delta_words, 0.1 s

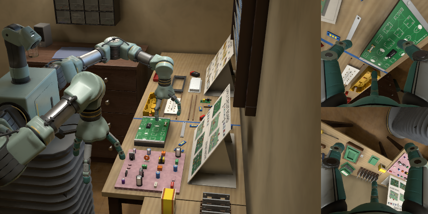R -193 666 954, 0 100 0, 14 0 99, 142, tips 0 -82 147, 71 41 147, -71 41 147. L 17 889 1678, 0 100 0, -54 0 -84, 115, tips 0 66 147, 56 -33 147, -57 -33 147. Base. Camera 984, 0 46 89, 100 0 0

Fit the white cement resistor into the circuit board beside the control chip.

R right 0 tipaway 0 L left 3 up 1 near 36 ccw 11 close 16t500495500i490506500m510506500 B500500500
